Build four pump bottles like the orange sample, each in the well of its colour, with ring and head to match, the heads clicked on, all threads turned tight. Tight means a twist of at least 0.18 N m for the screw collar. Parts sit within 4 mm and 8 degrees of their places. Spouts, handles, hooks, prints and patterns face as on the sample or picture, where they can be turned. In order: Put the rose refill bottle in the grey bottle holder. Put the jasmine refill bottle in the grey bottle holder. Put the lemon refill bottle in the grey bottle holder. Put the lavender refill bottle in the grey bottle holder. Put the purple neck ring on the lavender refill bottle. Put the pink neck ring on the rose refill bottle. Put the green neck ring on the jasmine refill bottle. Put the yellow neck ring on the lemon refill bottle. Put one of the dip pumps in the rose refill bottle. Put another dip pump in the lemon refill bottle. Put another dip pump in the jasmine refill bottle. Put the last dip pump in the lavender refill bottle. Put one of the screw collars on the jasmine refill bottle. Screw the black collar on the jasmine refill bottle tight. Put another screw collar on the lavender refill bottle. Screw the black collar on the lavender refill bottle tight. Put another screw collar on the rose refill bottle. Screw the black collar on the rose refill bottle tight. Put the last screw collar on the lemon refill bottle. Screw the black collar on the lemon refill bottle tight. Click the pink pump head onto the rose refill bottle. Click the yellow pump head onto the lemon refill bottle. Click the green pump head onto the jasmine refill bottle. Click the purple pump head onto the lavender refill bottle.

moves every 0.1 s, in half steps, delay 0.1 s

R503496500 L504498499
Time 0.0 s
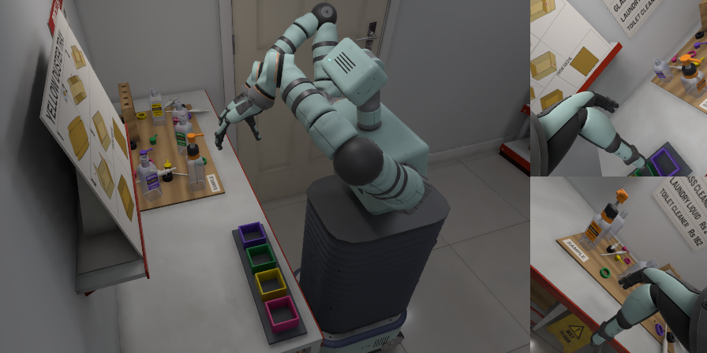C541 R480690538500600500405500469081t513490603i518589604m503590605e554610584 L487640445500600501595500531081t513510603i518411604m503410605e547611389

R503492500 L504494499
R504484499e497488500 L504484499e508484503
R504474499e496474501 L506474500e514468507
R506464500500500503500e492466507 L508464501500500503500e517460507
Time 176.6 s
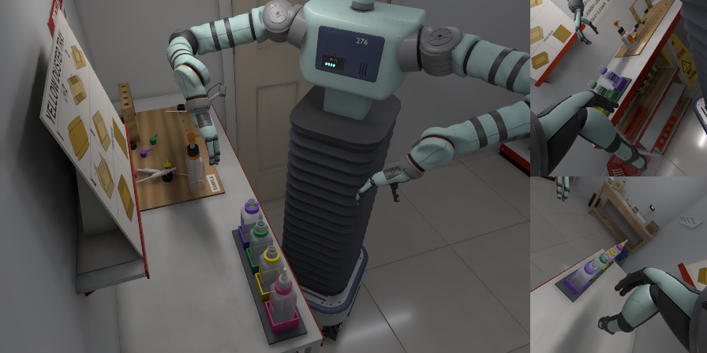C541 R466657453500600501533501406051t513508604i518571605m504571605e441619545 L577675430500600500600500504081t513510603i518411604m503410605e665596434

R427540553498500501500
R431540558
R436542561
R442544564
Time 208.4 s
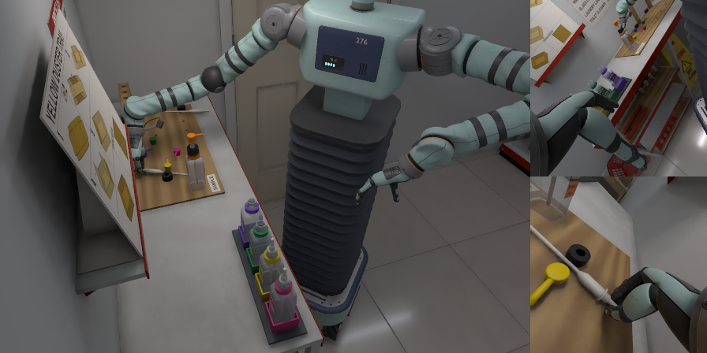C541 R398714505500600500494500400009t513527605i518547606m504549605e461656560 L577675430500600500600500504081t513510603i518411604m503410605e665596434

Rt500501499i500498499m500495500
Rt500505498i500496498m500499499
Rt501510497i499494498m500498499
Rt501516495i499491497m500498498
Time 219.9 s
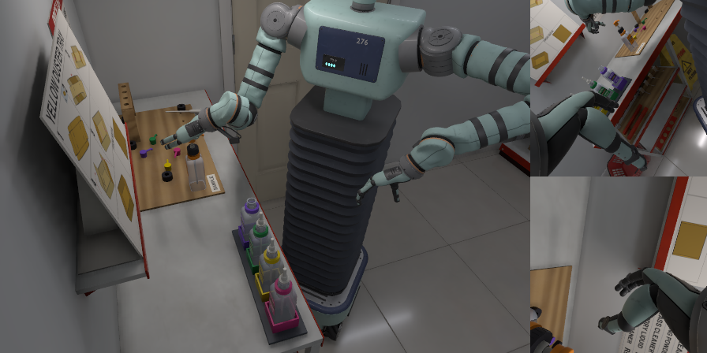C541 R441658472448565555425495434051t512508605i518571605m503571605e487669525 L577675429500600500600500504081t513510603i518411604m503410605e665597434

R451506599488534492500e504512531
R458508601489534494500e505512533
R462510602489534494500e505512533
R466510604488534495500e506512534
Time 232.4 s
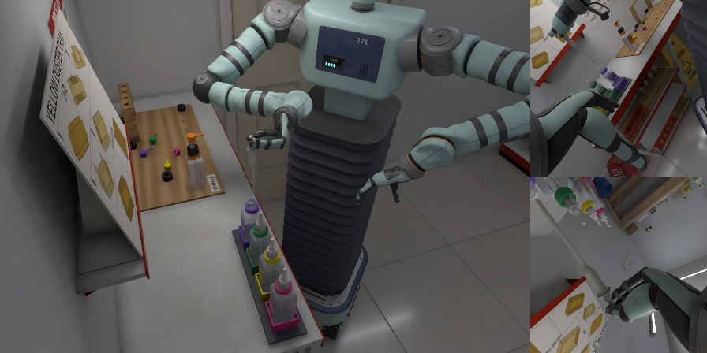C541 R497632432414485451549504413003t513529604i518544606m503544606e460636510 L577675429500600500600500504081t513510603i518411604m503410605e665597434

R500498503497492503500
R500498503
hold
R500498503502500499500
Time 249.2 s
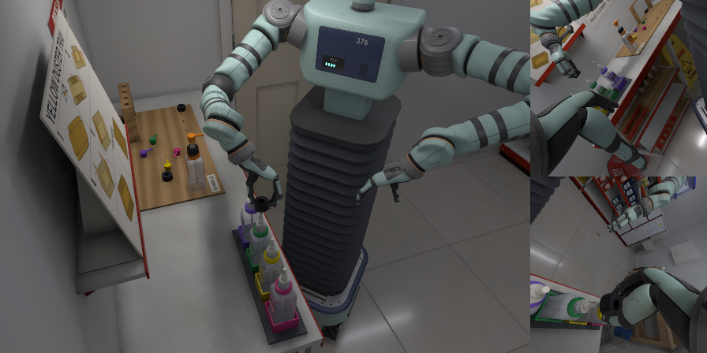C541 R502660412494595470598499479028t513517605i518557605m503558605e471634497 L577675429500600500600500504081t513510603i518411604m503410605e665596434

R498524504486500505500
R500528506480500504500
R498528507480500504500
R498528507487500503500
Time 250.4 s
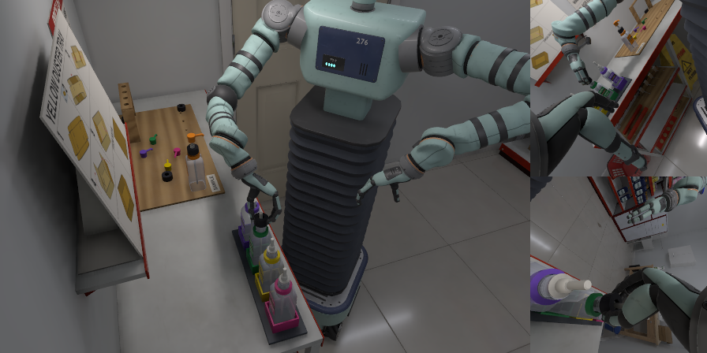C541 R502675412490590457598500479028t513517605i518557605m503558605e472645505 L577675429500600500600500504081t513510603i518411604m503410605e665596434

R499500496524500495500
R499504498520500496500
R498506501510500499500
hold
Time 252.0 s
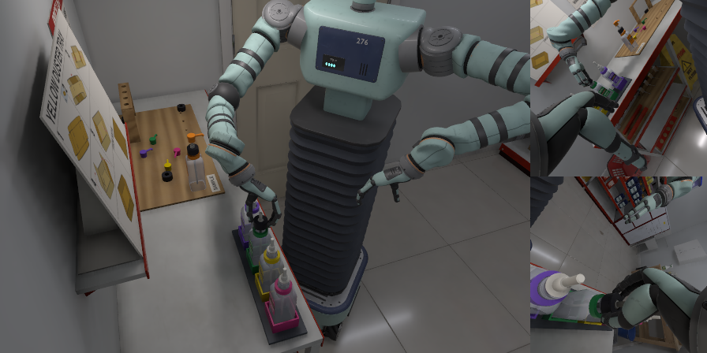C541 R502676412493595470598501479034t513514605i518561606m503561605e474640499 L577675429500600500600500504081t513510603i518411604m503410605e665596434

Rt500498500m500505500
hold
hold
hold
R500496503502500499500
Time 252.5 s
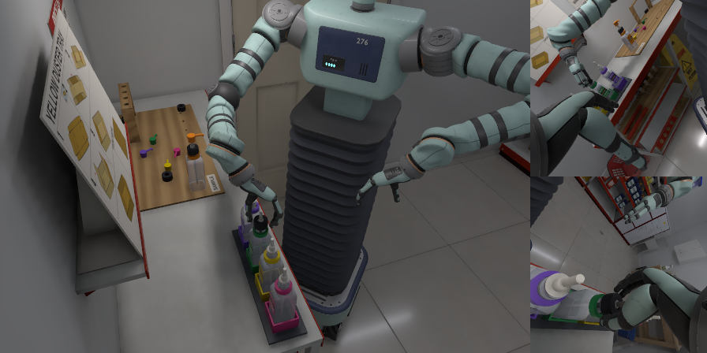C541 R502676412493595470598501479043t512511605i518567606m503567605e474640499 L578675429500600500600500504081t513510603i518411604m503410605e665596434

R498496501506506498500
R500496500512512495500
R499496498518516493500
R499496498522520492500
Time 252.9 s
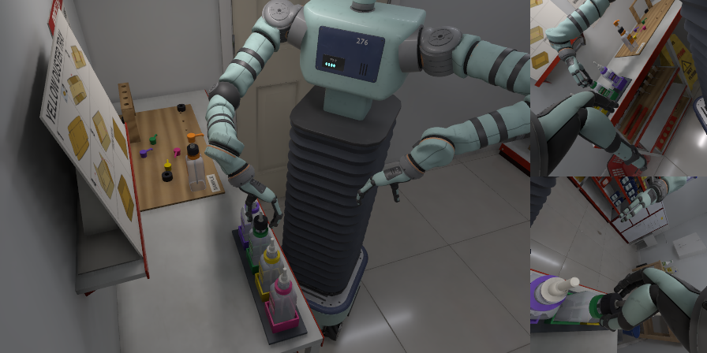C541 R502676412494597477596499473043t512511605i518567606m503567605e475639498 L577675429500600500600500504081t513510603i518411604m503410605e665596434

R499496498525522492500
R496496498525522492500
R497496500518518493500
R498498501512512495500
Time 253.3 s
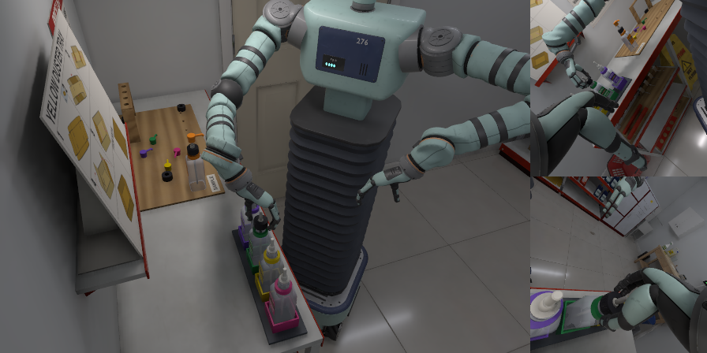C541 R501676411499600496591500458043t512511605i518567606m503567605e477635493 L578675429500600500600500504081t513510603i518411604m503410605e665596434

hold
R500496503
hold
R500496503500500500500
hold
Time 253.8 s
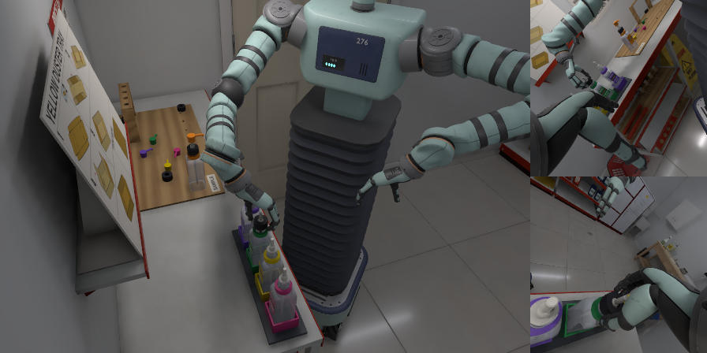C541 R501676411500600500589500454043t512511605i518567606m503567605e478634492 L578675429500600500600500504081t513510603i518411604m503410605e665596434

R498498504
hold
Rt500502500i500499500
Rt500507500i500495500m500495500
hold
R500496503500502500500t500506500i500494500
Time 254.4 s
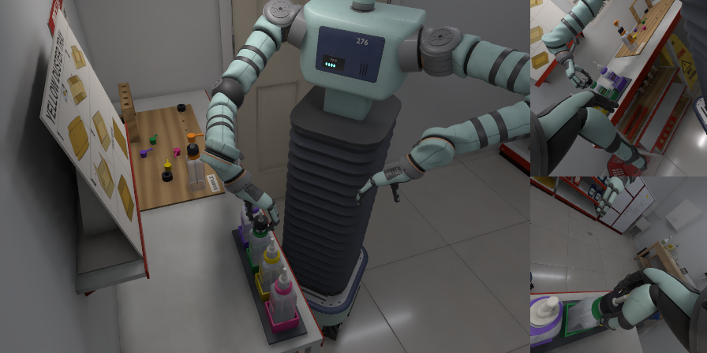C541 R501676411500600500589500454038t513514605i518565606m503565605e478634492 L577675429500600500600500504081t513510603i518411604m503410605e665596434

Rt500502499i500498499m501500500
R498496504500504500500t501511497i500492498m500497499
R498496504500506500500t502520495i500487497m500494499
R498496504500520500500t503527491i499482495m500491497
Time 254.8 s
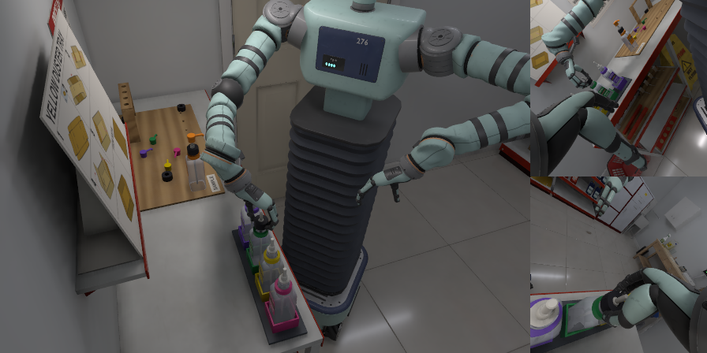C541 R501676411500600500588500452030t513519604i518561605m504561605e478634492 L578675429500600500600500504081t513510603i518411604m503410605e665596434

R500496503500542500500t503527491i499481495m500492498
R498498504500566500500t503524492
R498498504498586501500t503520494i499485496m500494498e475530541
R498498504497594500500t503516495i499488497m500496499
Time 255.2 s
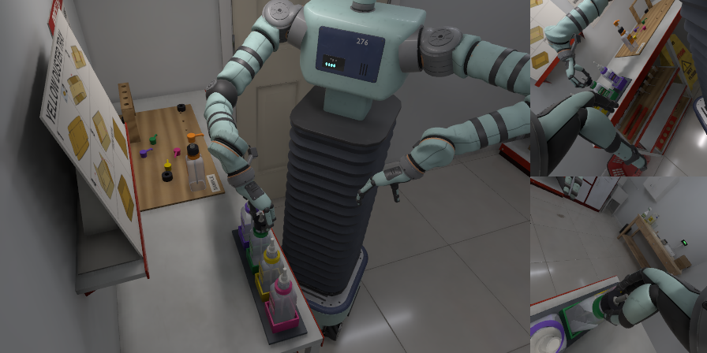C541 R501676411499600501562501422027t512520604i518560605m503560604e473638498 L577675429500600500600500503081t513510603i518411604m503410605e665596434

R500496503499596498500t502512497i499491498m500498499
R500496503500598500500t502509498i500493499m500499500e520524501
R498498501500598500500t502506499i500495499
R498498501500598500500t502505499i500496499m501499500
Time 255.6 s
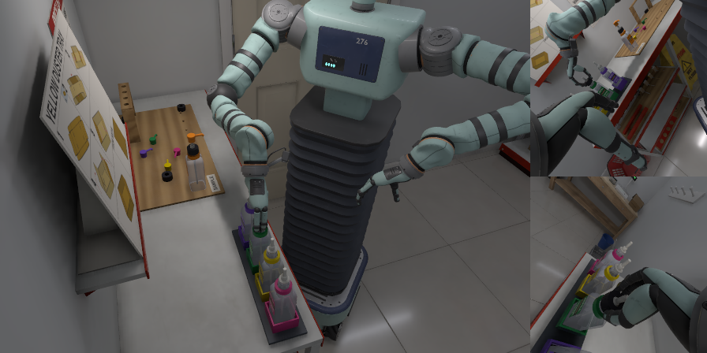C541 R501676411500600500493500400028t512520604i518561605m503560605e473643502 L577675429500600500600500504081t513510603i518411604m503410605e665596434

R498496501500600500500t502504499
R500496503500600503500t501506499i499494499
R498498504501598502500t502510498i499492499m500498499
R500498506501598502500t502514497i499490498m500497499
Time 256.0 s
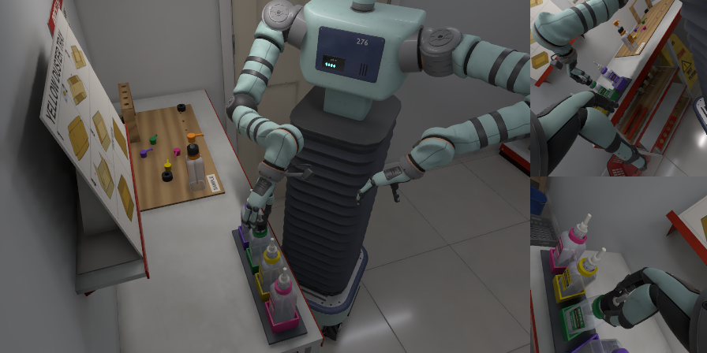C541 R501676411501600500427500432029t512519604i518561605m504560605e487648496 L578675429500600500600500504081t513510603i518411604m503410605e665597434

R501498504501598502500t502515497m500496499e584462448
R502500506503590503500e557436447
R500498506501578502500t502513497m500497499e546428449
R500496506500552500500t502511498i500492499
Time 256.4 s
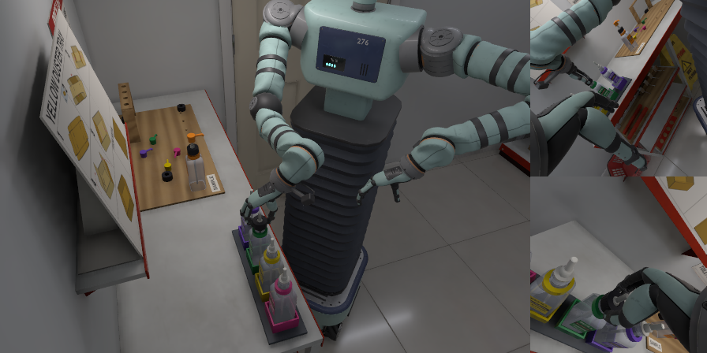C541 R501677411500600500400500496028t512520604i518560605m504560605e504641486 L578675429500600500600500503081t513510603i518411604m503410605e665596434

R500496506500522500500t502510498i500493498m500498499
Rt502508499i500494499m500498500
Rt502507499m500499500
Ri499494499
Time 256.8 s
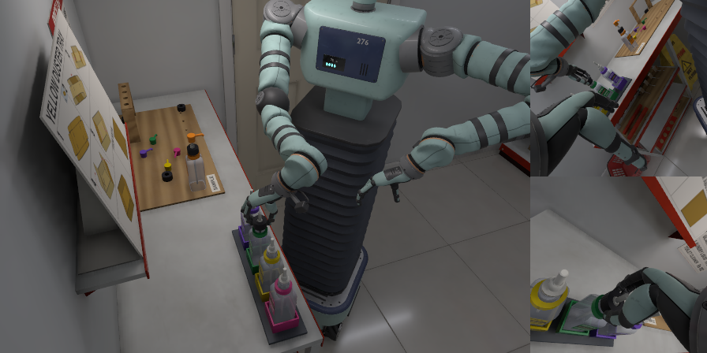C541 R501676411500600500401500513029t512519604i518561605m504560605e509635482 L578675429500600500600500503081t513510603i518411604m503410605e665596434

hold
Rt502505499i499496499
Rt500501500i500499500m500499500e495492497
R498496504500498500500t500499500i501501500m500501500
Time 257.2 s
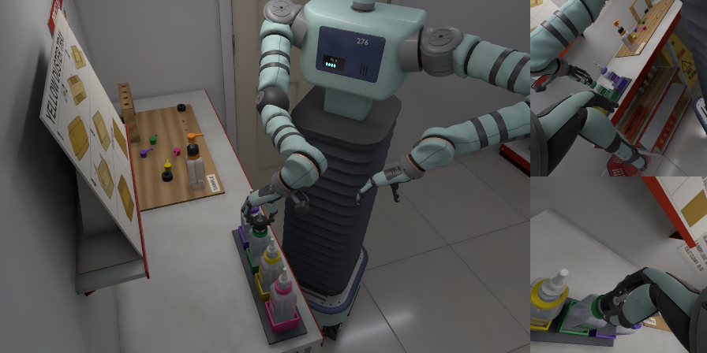C541 R501676411500600500401500512029t512519604i518561605m504560605e509635482 L578675429500600500600500504081t513510603i518411604m503410605e665596434

R498496504500494500500t500499500i501502500m500502500
R498496504500488500500t500498500i500502500m500503500e480502504
R498496504500468500500t500498500i500503500m500503500e451508511
R498496504500444500500t500495500i500504500m500504500
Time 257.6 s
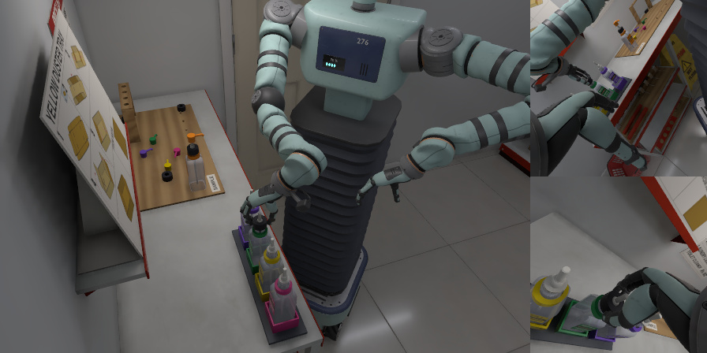C541 R501676411500600500400500504033t512517605i518563605m504562605e506635482 L578675429500600500600500504081t513510603i518411604m503410605e665596434

R498498504500422500500i500503500
R498498504499408498500
R498498504500402497500
R500496503502400499500t501500500
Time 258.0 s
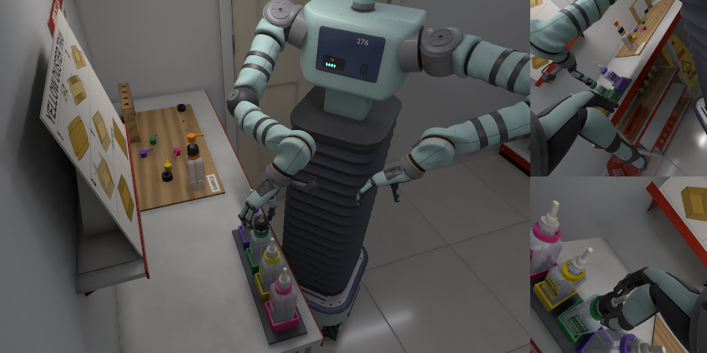C541 R501677411500600500416500445041t512513605i518566605m504566605e488639490 L577675429500600500600500503081t513510603i518411604m503410605e665597434

R500496500500400500500
R500496500499400498500
R500494500500400497500
R498494501500400497500
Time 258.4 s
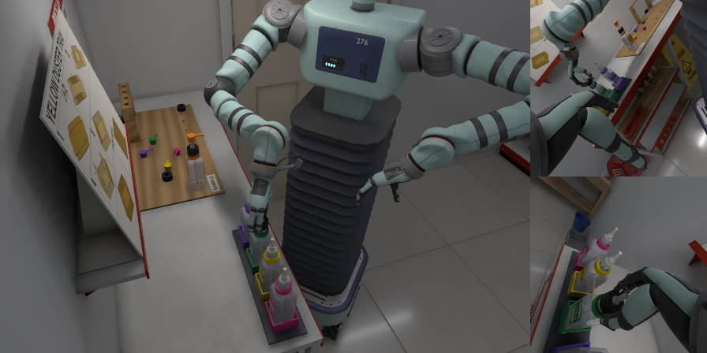C541 R501677411499600501478500402041t513513605i518566605m504566605e471637498 L577675429500600500600500504081t513510603i518411604m503410605e665596434

R498494501499402498500
R497494500499404498500
R497494500500404497500
R500494500499406496500
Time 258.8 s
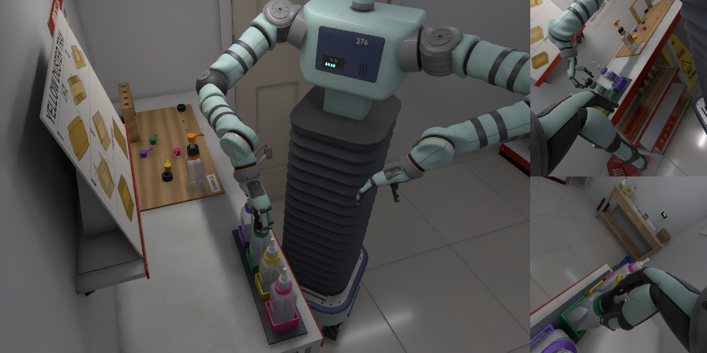C541 R501677411499600501551502414041t513513605i518566605m504566605e466632500 L577675429500600500600500504081t513510603i518411604m503410605e665596434

R503494500497416497500
R503494503499432498500
R503494503500462500500
R500496503500488500500
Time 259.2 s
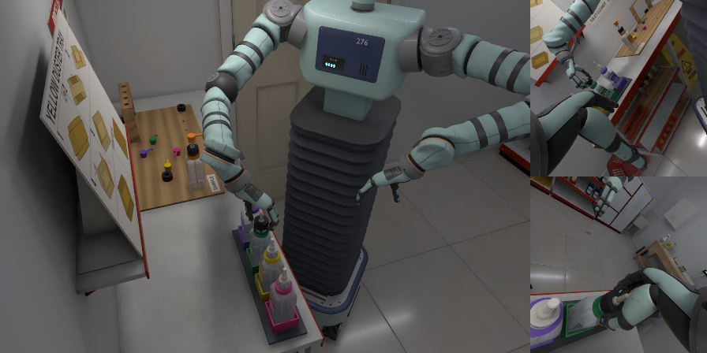C541 R501676411501600500589499455041t513513605i518566605m504566605e474630492 L577675429500600500600500503081t513510603i518411604m503410605e665596434

hold
hold
Rt500504500i499497500m500497500
Rt500505500i499495500m500495500
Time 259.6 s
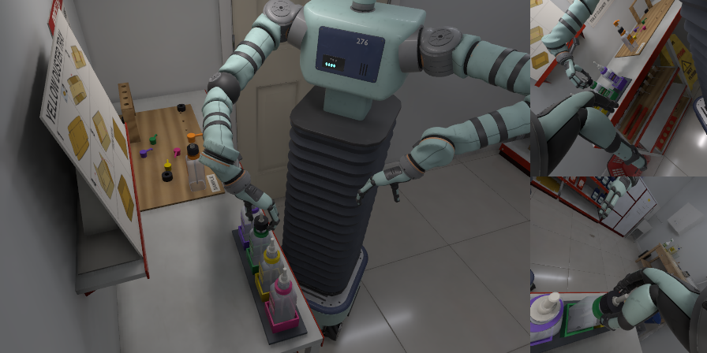C541 R501676411501600500590499457041t513513605i518566605m504566605e475629491 L577675429500600500600500503081t513510603i518411604m503410605e665596434

R503496503498502501500t500505500
R501496504498504501500t500501500i500499500m499500500
R500498506500504500500t501511498i500493499m500497500
R501498504500508500500t502523493i500485496m500493498
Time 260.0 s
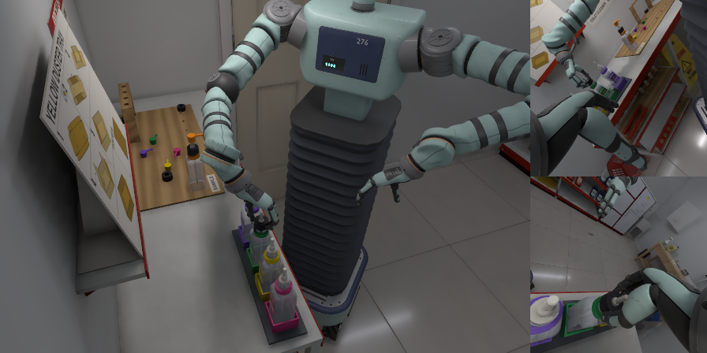C541 R501676411500600500589500455033t513517605i517562605m503562605e475629492 L578675429500600500600500504081t513510603i518411604m503410605e665596434

R500496503500528500500t503531489i500479494m501489497
R497496503500550500500t502525491i499481494m500492497
R497496503500570500500t502522493i499484496m500493498
R498498504500584500500t503517496i498487497m500495499
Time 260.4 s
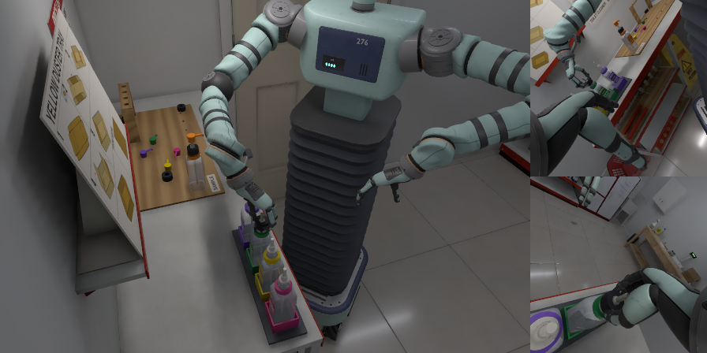C541 R501676411499600500573501432027t512521604i518561605m503559605e470631496 L578675429500600500600500504081t513510603i518411604m503410605e665596434

R500498506499586498500t503512497i499490498m500496499e477504523
R500496503499586498500t503509499i499493499m500498500
R498496501500588500500t503506499i500494499
R500498503500588500500t502505499i500495499m500499500
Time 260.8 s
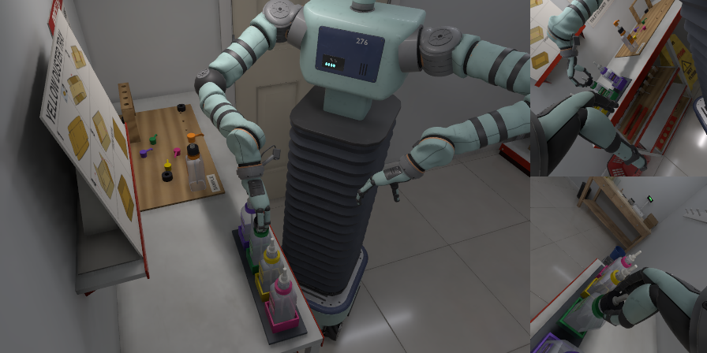C541 R501676411500600500516500401028t512520604i518561605m503560605e465631501 L577675430500600500600500504081t513510603i518411604m503410605e665596434

R500498503500592500500t502504499i500496499
R498498501500596500500t502503500i500497500m501500500
R498496501500596503500
R498496504500594503500t502506499i499495499
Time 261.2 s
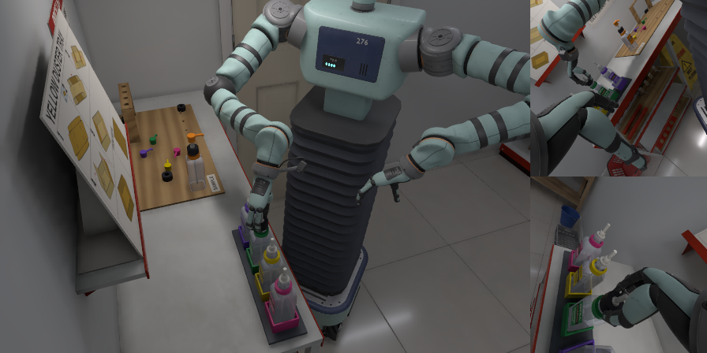C541 R501677411501600500448500414030t513518605i518561605m503560605e472634497 L577675429500600500600500504081t513510603i518411604m503410605e665596434

R498498504501594502500m500499500
R498498504501594502500i499495499
R501498504501582502500t502505500i500496500
R502498506501566502500t502505499
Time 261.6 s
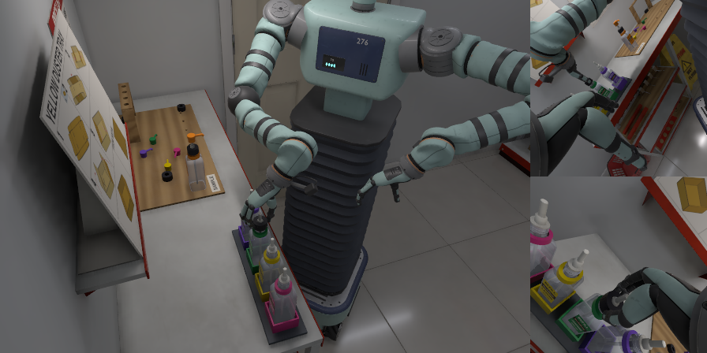C541 R501676411500600499405500468029t513519605i517561605m504560605e489637488 L578675429500600500600500504081t513510603i518411604m503410605e665596434

R501498507501538502500
R498498507501512502500
Rt501504499i499496499
R500498506t501503500i499497499
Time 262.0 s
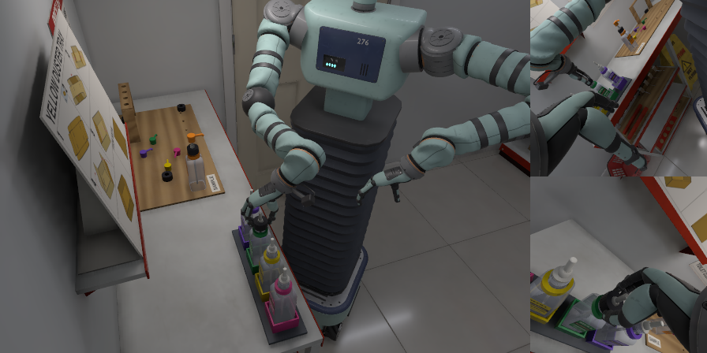C541 R501676411499600500400499492030t513518605i518561606m504560605e499636484 L578675429500600500600500503081t513510603i518411604m503410605e665596434

Rt500503500
hold
hold
Rt501502500i500499500
R497496503t501500500i500501500m500501500
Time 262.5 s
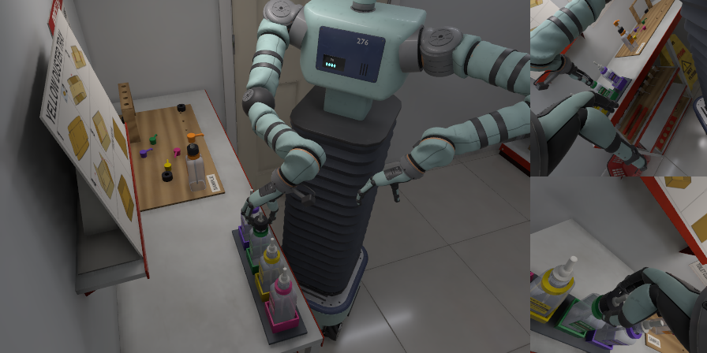C541 R501677411499600500400499492030t513518605i517561605m504560605e499636484 L578675429500600500600500504081t513510603i518411604m503410605e665596434

R497496503499496498500t500499500m500502500
R498498504500490500500t500498500i500502500m500503500
R498498504500472500500t500497500i500503500m500503500
R500496503500448500500t500495500i500505500m500505500e443504520
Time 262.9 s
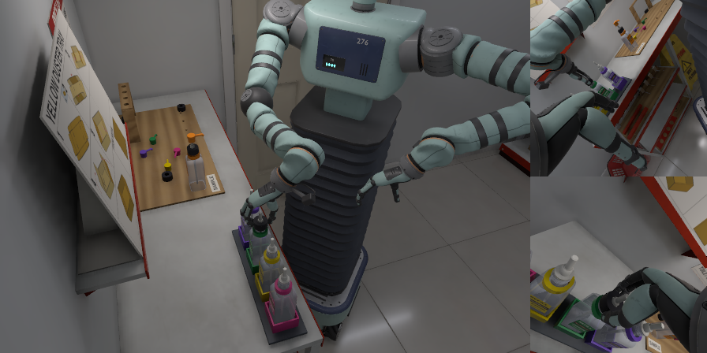C541 R501677411499600500401500485033t513516605i517562606m504562605e498636485 L578675429500600500600500504081t513510603i518411604m503410605e665596434

R498496504500426500500i500503500
R498496504500410497500t500498500
R500498503500402497500
R500498503500400500500
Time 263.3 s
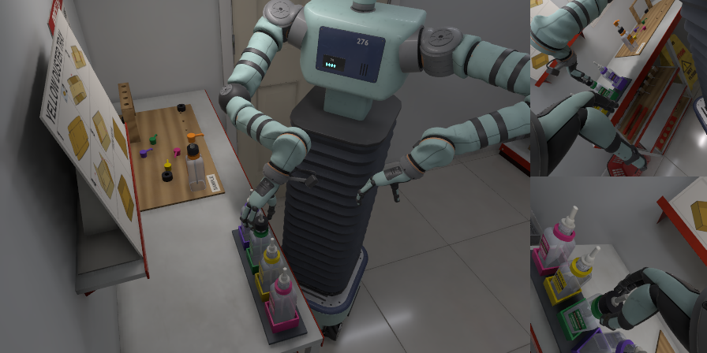C541 R501677411500600500427500432041t513512605i517566606m504566605e482637491 L577675429500600500600500503081t513510603i518411604m503410605e665597434

R500496503500400500500e432476535
R498496501500400497500
R500494500500402497500
R500494500500406497500
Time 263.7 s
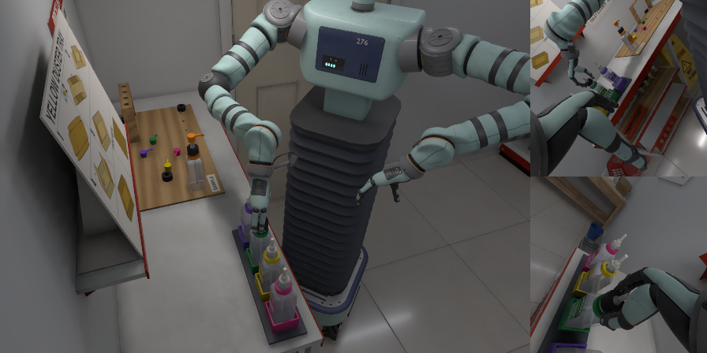C541 R501677412499600501495501400041t513512605i517566606m504566605e468633499 L577675429500600500600500504081t513510603i518411604m503410605e665597434

R498496501500408497500
R498496501499408498500
R498494501499406498500
R501494502500404497500
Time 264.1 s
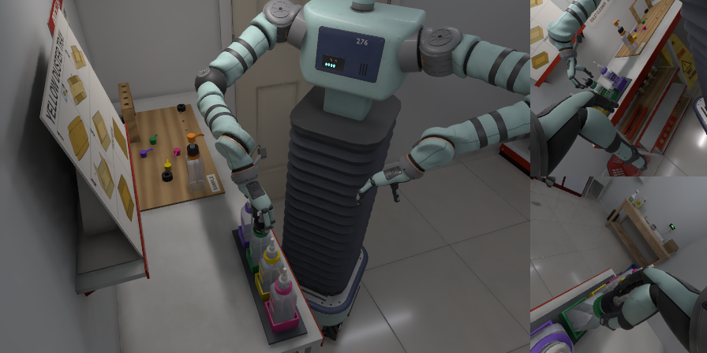C541 R501677411499600500562501421041t513512605i517566606m504566605e466630499 L577675429500600500600500504081t513510603i518411604m503410605e665597434

R501496502500412497500
R503496503499426498500
R503496503498456501500
R501496504498484501500
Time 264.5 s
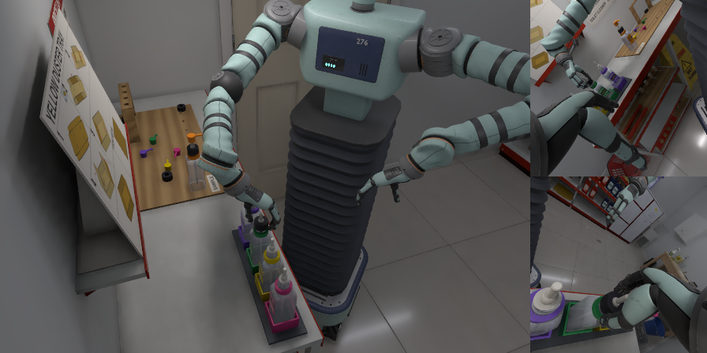C541 R502677411501600500596499471041t513512605i517566606m504566605e478627489 L577675429500600500600500504081t513510603i518411604m503410605e665596434

hold
hold
hold
hold
